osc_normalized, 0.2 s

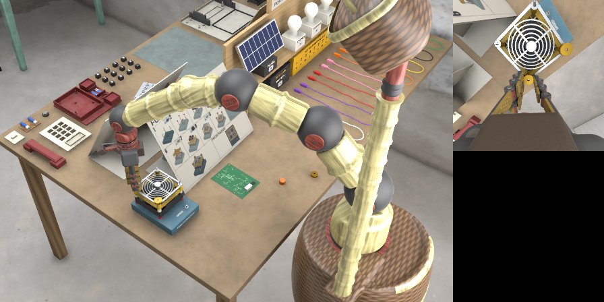R 733 218 938, 0 0 -100, -79 61 0, 22. Base. Camera -290 1011 2323, 44 -56 -70, -78 -62 0

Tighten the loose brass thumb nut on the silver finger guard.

[0.000, 0.000, 0.000, 0.007, 0.003, -0.485, 0.43, 0.000, 0.000, 0.000]
